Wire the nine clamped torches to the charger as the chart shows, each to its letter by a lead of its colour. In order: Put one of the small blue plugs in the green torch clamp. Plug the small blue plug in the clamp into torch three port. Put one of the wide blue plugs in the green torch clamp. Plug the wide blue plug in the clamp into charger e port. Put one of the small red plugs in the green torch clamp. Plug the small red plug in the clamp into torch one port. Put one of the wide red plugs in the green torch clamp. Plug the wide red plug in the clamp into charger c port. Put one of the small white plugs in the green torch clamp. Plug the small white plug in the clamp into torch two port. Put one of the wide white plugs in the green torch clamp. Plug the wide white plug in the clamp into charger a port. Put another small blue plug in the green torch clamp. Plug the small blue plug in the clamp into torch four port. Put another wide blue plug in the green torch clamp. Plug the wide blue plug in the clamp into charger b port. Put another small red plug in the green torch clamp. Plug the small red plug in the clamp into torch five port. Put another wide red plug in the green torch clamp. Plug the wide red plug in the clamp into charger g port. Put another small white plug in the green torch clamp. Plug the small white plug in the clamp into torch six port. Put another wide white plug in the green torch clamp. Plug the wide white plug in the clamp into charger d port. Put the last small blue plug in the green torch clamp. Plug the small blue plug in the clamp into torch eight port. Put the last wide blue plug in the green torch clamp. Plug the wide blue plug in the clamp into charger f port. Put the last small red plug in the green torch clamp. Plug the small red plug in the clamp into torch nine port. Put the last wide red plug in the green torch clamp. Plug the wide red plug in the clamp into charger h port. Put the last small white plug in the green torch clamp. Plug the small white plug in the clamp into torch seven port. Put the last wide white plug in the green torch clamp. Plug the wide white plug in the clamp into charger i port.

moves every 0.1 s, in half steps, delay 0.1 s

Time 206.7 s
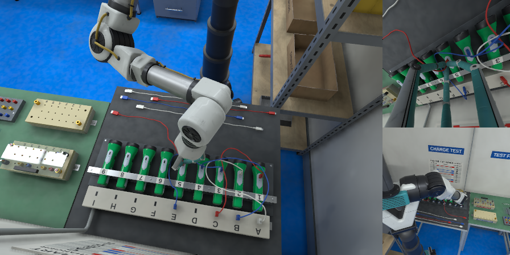C565 R490673297484599500537506407001t500494699i507503699m494504700e441613366

R498510502e486486495
R500512506500500498500
R501514508500500496500t500509497i489494496m511493496
R499516508502500494500t500510496i488494495m512492495
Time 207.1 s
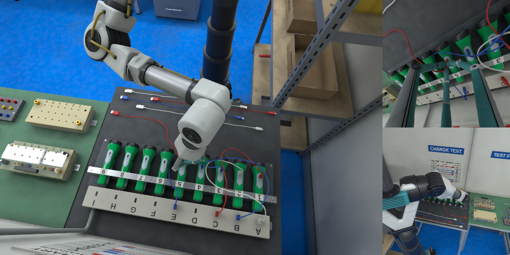C565 R489674297484599499537505407001t500494699i507503699m494504700e439610364

R499520508t500511496i487493495m513492494
R499520508t500510496
R501520508i488493495m514491494
hold
